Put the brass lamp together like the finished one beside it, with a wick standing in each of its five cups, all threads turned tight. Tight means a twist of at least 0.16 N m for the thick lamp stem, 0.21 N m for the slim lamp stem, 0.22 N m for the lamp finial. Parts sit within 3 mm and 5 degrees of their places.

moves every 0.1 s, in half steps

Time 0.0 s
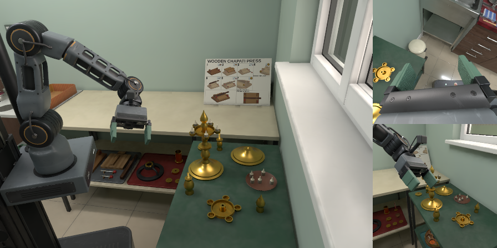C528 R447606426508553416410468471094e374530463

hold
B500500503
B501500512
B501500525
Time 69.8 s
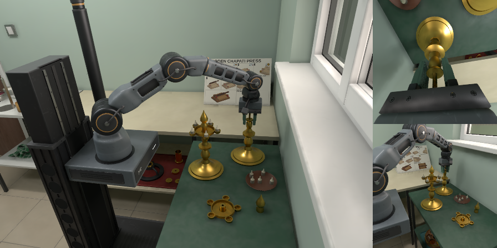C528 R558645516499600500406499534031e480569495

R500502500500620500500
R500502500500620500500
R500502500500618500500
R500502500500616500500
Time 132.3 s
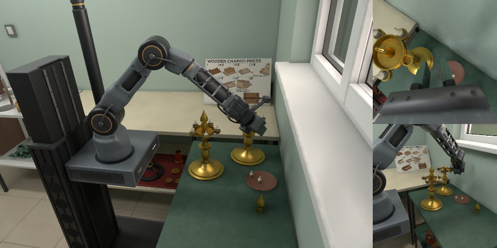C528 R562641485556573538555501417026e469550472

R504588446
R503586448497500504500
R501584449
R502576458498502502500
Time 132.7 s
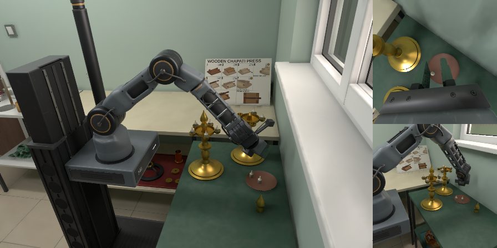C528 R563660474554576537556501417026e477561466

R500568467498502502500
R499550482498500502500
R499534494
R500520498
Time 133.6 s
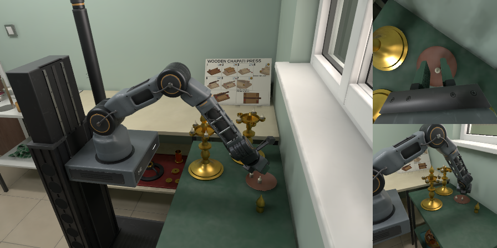C528 R563673469553577536555501417026e482570462

R500518500
R500538500
R500546500
R500538500
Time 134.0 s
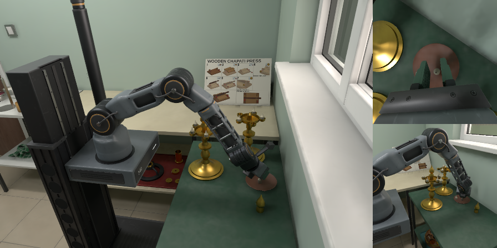C528 R563681469553577536555501417026e484575462

R500524500
R500512500
hold
hold
R500500500500500500486
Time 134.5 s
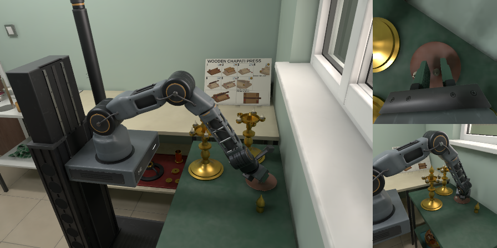C528 R563683469553577536555501417026e485577462

hold
hold
hold
hold
hold
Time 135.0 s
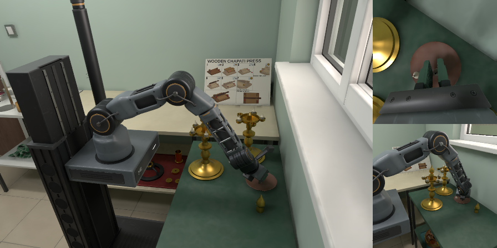C528 R563683469553577536555501417014e485577462

R500496500500500500496
R499478504
R498456510500498500500
R496432524
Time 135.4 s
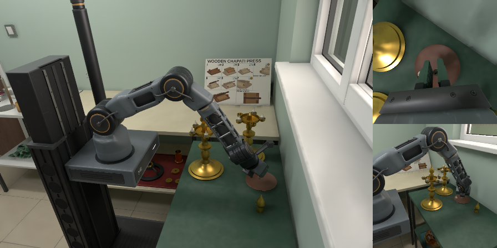C528 R563676470553577536556501417014e484574463

R496416534498496502500
R495408538
R496406536500496500500
R494404533500496500500
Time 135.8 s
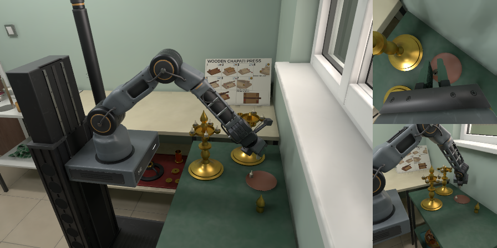C528 R562656478552577537558500419014e476560468

R494406531500496500500
R496404536500496500500
R496408542500496500500
R498418557502496500500
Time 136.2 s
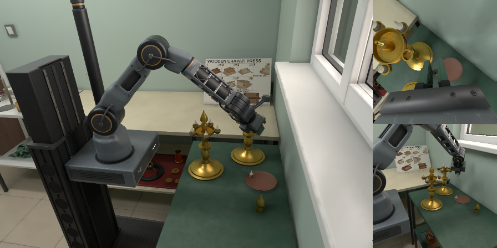C528 R561635487551577538560499420014e467549472

R500434569502496500500
R503456574502496500500
R504476568502496500500
R504496547502496500500
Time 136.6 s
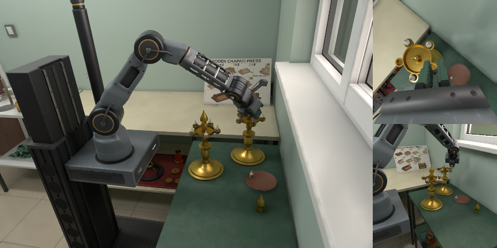C528 R561627502550577540562500422014e463545478

R501510527
R500512510
R499508504
R500504500
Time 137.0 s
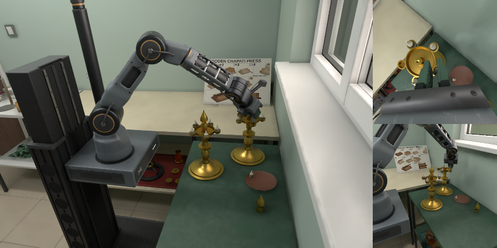C528 R561629504550577541563501422014e464546480

hold
hold
R500500500
R500504500
R500516500
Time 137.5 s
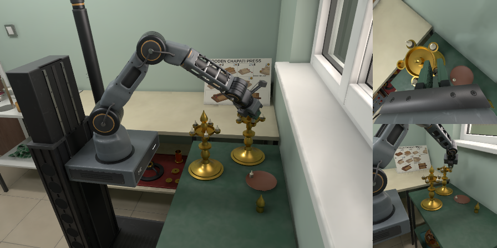C528 R561630504550577541563501422014e464547480

R500526500
R500520500
R500508500498500500512
R500502500
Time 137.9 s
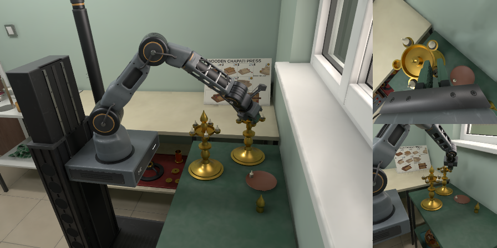C528 R561634504550577540563500422014e466548480

hold
hold
hold
R500500500
R500498500
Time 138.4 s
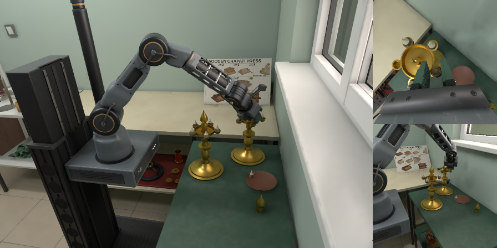C528 R561634504549577540563500422026e466548480

R500488500
R498476498
R486478489
R472492477500502500500
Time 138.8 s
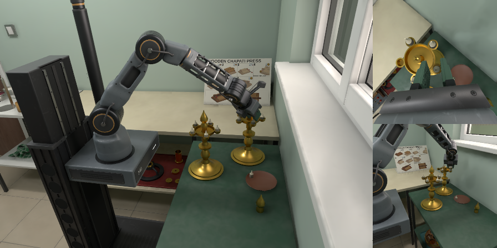C528 R559630503550577540563500422026e464546480

R458514460500504500500
R455538445500504502500
R470560444500504502500
R489576449500504500500
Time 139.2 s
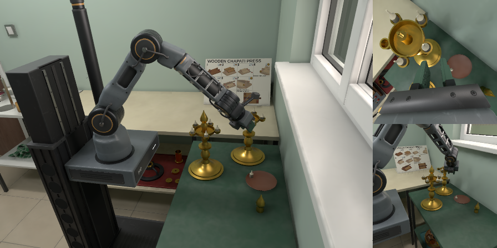C528 R552640492550577539560500420026e462544476

R504586454500506500500
R514586458
R517586460500504500500
R517586464500506500500
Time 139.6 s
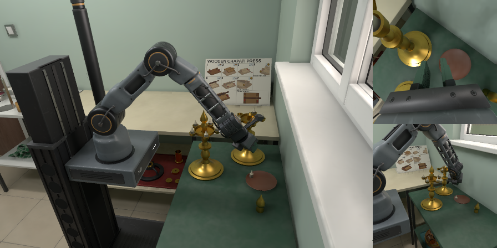C528 R555659483552577537557501418026e472554471

R513576472
R510560479500504500500
R506544487
R503530494
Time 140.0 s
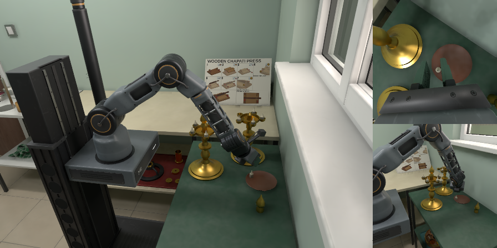C528 R556671479552577536556501417026e479564468

R500516498
R500508500
hold
hold
hold
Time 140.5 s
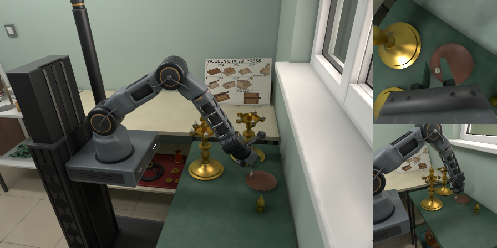C528 R557673479552577536556501417026e480566468

R498518500
R500538500
R500544500
R500540500
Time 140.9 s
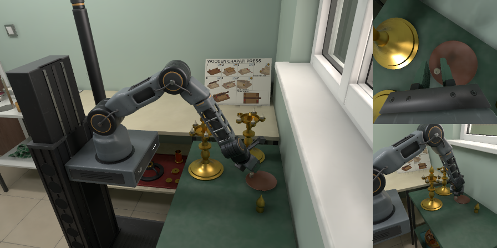C528 R556678479552577536556501417026e483570467

R500526500
R500512500
R500502500500502498500
hold
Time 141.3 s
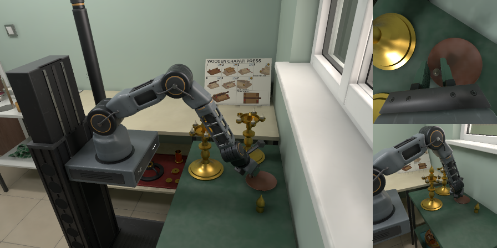C528 R556683479553577536555501417026e484573467

R500500500
R500500500500500500486
hold
hold
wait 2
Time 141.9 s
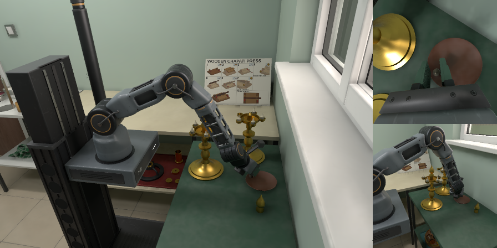C528 R556683479553577536555501416019e484573467

hold
hold
R500500500500500500496
R500496500
R497476504500498500500
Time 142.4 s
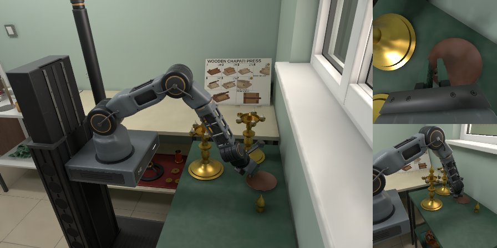C528 R556683479553577536555501416014e484573467

R492452511500496502500
R486426520500494502500
R482408529500494500500
R481400535500494500500
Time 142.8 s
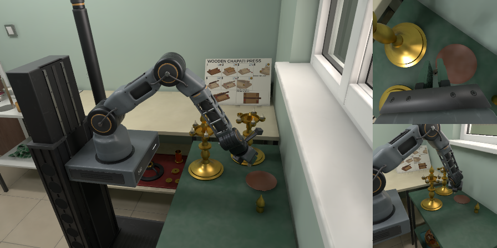C528 R554668483552577537558501418014e477561470

R481402535500494502500
R483400540500494502500
R486402542500492500500
R494402546500492500500
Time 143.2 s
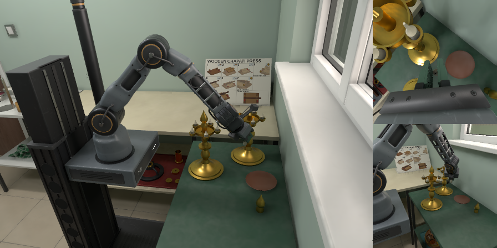C528 R550646491550577539562500421014e465547475

R499408551502492502500
R509414561502490500500
R517426572500488500500
R519450587500486500500
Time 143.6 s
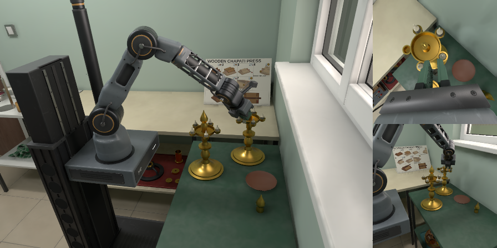C528 R552627504546578543567501426014e458542479

R513476596500484500500
R500502591500486500500
R490518579502488498500
R490522557502490498500
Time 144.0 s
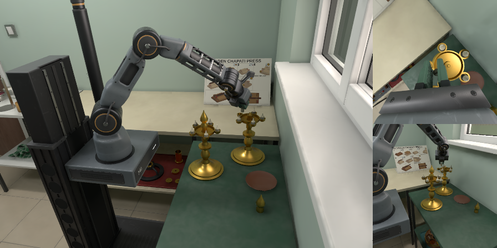C528 R552626524542577548575500434014e460544486

R492520535500492500500
R495514515
R497508504
R500504500
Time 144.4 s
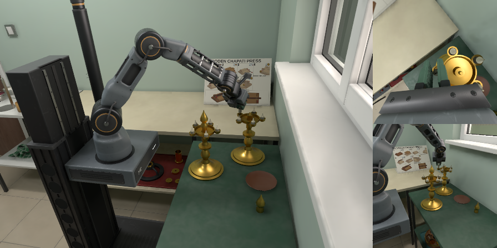C528 R551629529540577549577500436014e461545488

hold
hold
hold
R500514498
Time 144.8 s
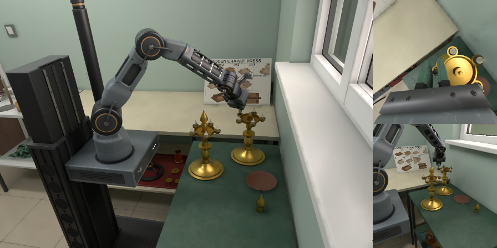C528 R551630529540577549577500436014e461545488

R500528498
R500524500
R500510500502500500512
hold
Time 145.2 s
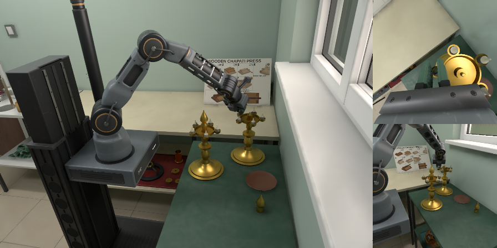C528 R551634529540577549577501436014e463547488

R500502500500500500500
hold
R500500500
hold
